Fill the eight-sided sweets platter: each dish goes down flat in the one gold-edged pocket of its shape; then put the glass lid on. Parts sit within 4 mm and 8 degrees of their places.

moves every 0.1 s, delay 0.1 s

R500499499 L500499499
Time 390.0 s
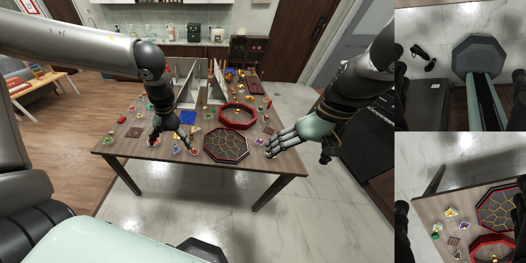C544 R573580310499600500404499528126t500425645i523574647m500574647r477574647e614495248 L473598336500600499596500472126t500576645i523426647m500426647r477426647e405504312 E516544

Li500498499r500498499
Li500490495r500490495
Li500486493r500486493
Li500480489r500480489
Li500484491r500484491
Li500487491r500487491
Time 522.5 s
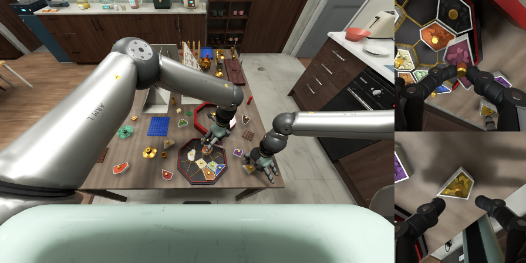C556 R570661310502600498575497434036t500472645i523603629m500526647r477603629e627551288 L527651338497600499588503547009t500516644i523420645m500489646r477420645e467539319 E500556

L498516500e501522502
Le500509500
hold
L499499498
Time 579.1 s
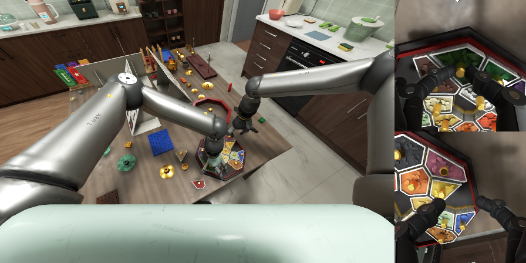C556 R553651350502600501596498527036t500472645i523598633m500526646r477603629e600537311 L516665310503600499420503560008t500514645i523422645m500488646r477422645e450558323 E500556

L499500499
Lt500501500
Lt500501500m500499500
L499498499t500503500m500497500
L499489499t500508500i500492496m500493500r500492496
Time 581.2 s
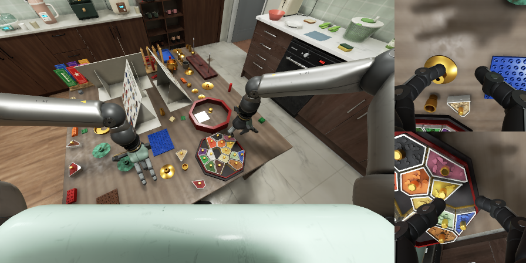C556 R553650350502600501596497527036t500472645i523598633m500526646r477603629e601537311 L434651309502600497465504593036t500528645i523398629m500474647r477398629e375543295 E500556

L437499499501512501500e466510444
L437499498501513501500
L437499499500513501500
L438500498500513501500
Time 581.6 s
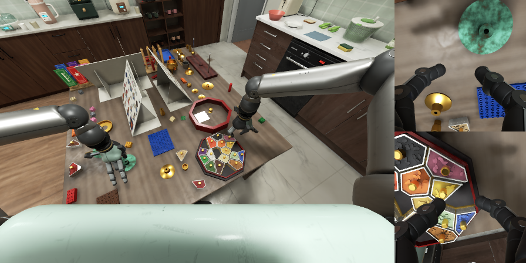C556 R553650350502600501596497527036t500472645i523598633m500526646r477603629e601537312 L407651310502600497482503598036t500528645i523398629m500474647r477398629e359547269 E500556

L439499499500512501500
L439498499500512501500
L438499499501513501500
L439499498501513501500
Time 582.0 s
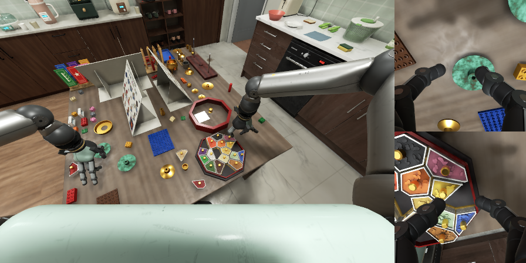C556 R553651350502600501596497527036t500472645i523598633m500526646r477603629e601537312 L379652310501600497501503600036t500528645i523398629m500474647r477398629e354550252 E500556

L439499499500512501500
L439499499500512501500
L439499499501513501500
L440502499501513501500
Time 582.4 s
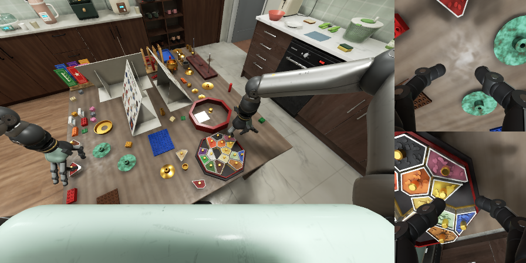C556 R554651350503600501596497527036t500472645i523598633m500526646r477603629e601537312 L352652309500600497519503598036t500528645i523398629m500474647r477398629e353551245 E500556

L445507499500512501500
L466516499500507501500
L486523500501503501500
L497516500
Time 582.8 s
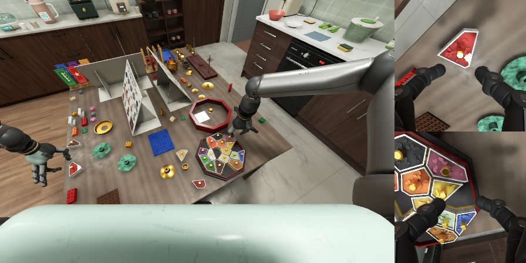C556 R554651350503600501596497527036t500472645i523598633m500526646r477603629e601537312 L333657309500600497532503595036t500528645i523398629m500474647r477398629e354551248 E500556

hold
hold
hold
hold
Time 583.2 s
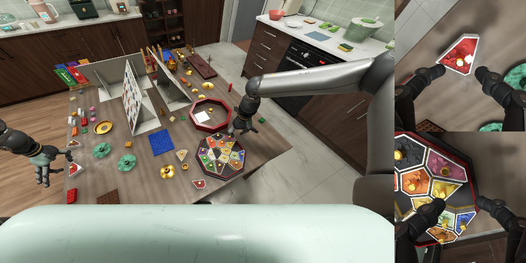C556 R554651350503600501596497527036t500472645i523598633m500526646r477603629e601537312 L332660309499600497533503595036t500528645i523398629m500474647r477398629e354552250 E500556

hold
L502499499
L504499499
hold
hold
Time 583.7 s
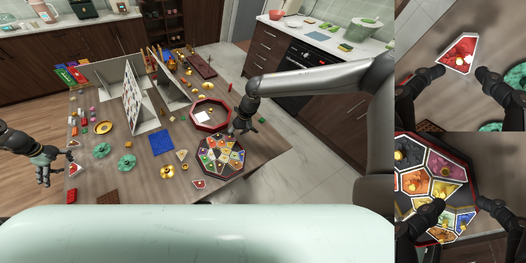C556 R554651350503600501596497527036t500472645i523598633m500526646r477603629e601537312 L333660309499600497533503595036t500528645i523398629m500474647r477398629e354552249 E500556

hold
L501506497t500497500m500504500
L501514496t500495500m500505500
L501516497t500495500m500505500
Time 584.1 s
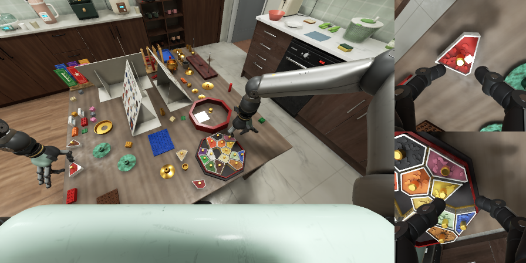C556 R554651350503600501596497527036t500472645i523598633m500526646r477603629e601537312 L333662309499600497533503595034t500527645i523398629m500476647r477398629e354552250 E500556

L501513498t500495500m500505500
L500509499t500495500m500505500
L500505499t500495500m500505500
L501501500t500495500m500505500
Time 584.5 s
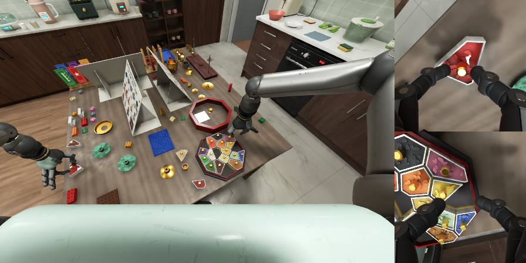C556 R554651350503600501596497527036t500472645i523598633m500526646r477603629e601537312 L333668308499600497532503595022t500521645i523398629m500481647r477398629e354553252 E500556

Lt500495500m500505500
Lt500495500m500505500
Lt500495500m500506500
Lt500495500m500506500
Lt500497499m500505498r500500501
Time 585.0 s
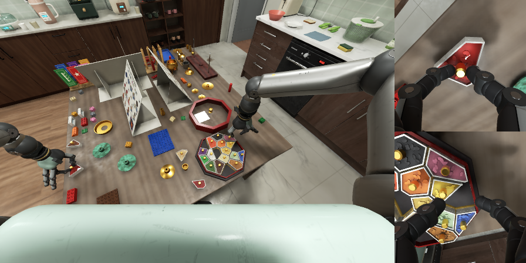C556 R554651350503600501596497527036t500472645i523598633m500526646r477603629e601537312 L333668308499600497533503595011t500516645i523398629m500487647r477398629e354553253 E500556

Lt500493496i500504503m500512494r500502502
L501497499t500489495i500506505m500518491r500506505
L501486499i500506505r500506505
L501471499t500488495i500506505m500518492r500506505
L503453499i500506505r500506505
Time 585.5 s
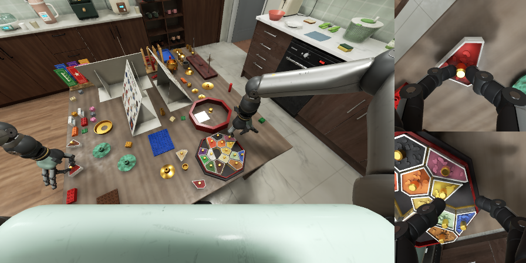C556 R554651350503600501596497527036t500472645i523598633m500526646r477603629e601537311 L333666308499600497533503595009t500515645i523402633m500488647r477402633e354553251 E500556

L509444500500498500500i500507505r500507505
L529457507499494500500i500507504r500507505
L550478514499490500500r500507504
L561492517499487500500i500505503r500507504
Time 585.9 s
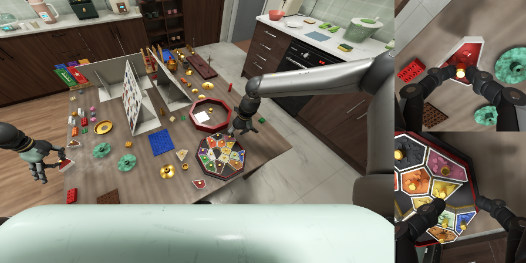C556 R554650351503600501596497527036t500472645i523598633m500526646r477603629e601537312 L338647310499600498529503596009t500515645i523410639m500488647r477409638e353551245 E500556

L564497516500486499500i500507504r500507504
L564499514500486499500i500507504r500507504
Re499500500 L565499512500486499500e505494529
L565498511500486500500e507492533
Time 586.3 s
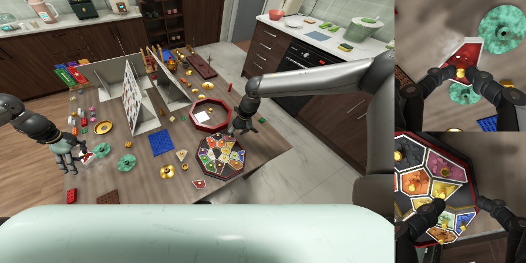C556 R554651350503600501596497527036t500472645i523598633m500526646r477603629e601537311 L365645317499600497509503600009t500515645i523417643m500488647r477417643e354550251 E500556

L565497511500486500500i500503501r500502501e509494537
L566499508500486499500e513495539
L565499507500486499500e514495540
L566499506500486499500e520496545
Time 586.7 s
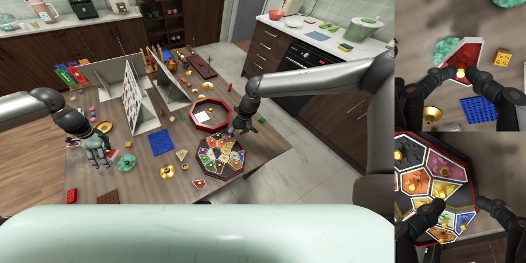C556 R553651350503600501596497527036t500472645i523598633m500526646r477603629e601537312 L393646322500600497489503599009t500515645i523421645m500488647r477420644e357547265 E500556

L565499504500486500500
L566498502500486500500
L567498501500486499500
L565499500500486499500e537499546
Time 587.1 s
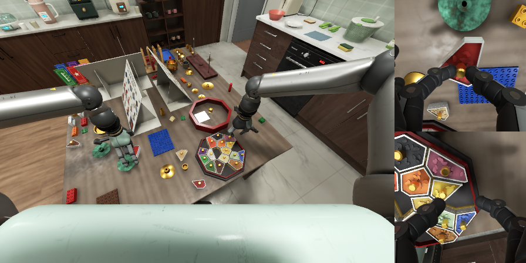C556 R553650350503600501596497527036t500472645i523598633m500526646r477603629e601537311 L421645324500600497468503595009t500515645i523422645m500488647r477420645e367546285 E500556

L565499498500486499500e541496545
L566499497500486500500e545498544
L567499495500486500500e555493543
L565499494500486500500e555493537
